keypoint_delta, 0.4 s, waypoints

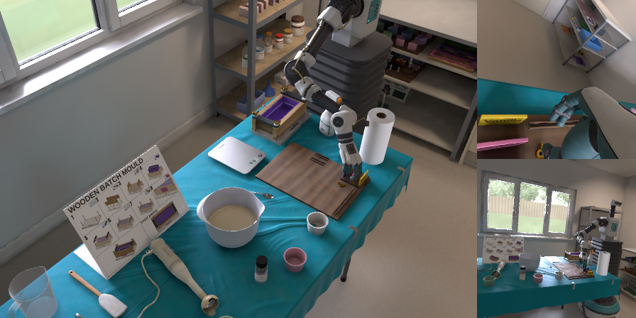R 457 1339 1400, 0 100 0, 33 -1 -94, 32, tips 15 23 124, 24 70 125, 7 70 125, -10 40 66, -22 39 60. Base. Camera 1434, 0 67 74, 100 0 0

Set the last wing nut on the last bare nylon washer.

R474552507506499508492499495t500500500i500500500m500500500r500500500l500500500 B500500500
